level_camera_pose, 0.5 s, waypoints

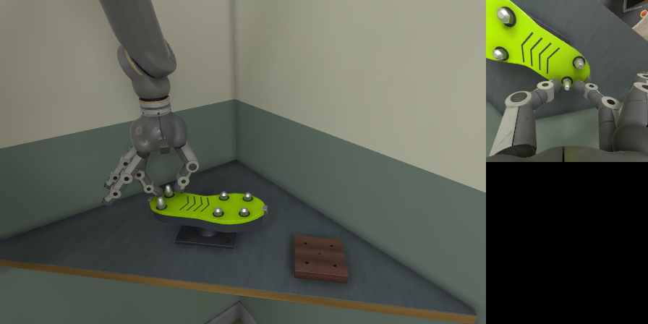R -175 356 562, 0 100 0, -96 0 -30, 23, tips 0 -24 176, 30 122 159, 0 22 179, -30 124 157. Base. Camera 461, -1 47 88, 100 1 0
R456589391500600500404500470023t500500500i500500500m500500500r500500500 B500500500

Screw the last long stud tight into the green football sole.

R456589391500600500404500471013t500505500i500503497m500494499
